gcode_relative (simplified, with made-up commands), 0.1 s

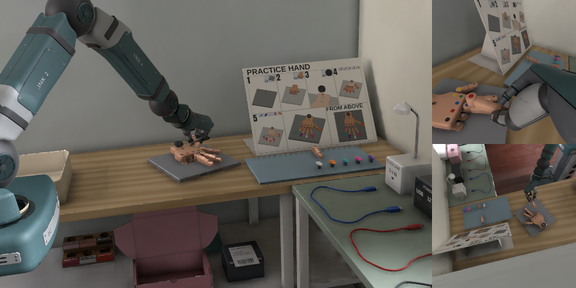R 508 495 110, -8 55 -83, 99 16 1, 4, tips 15 33 124, 16 60 125, 7 45 63. Base. Camera 341 -948 591, 15 93 -32, 98 -18 -6

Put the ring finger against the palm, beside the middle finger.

G91 G1 X-0.4 Y3.3 Z-7.0 A0.0 B0.0 C0.0 S0.0
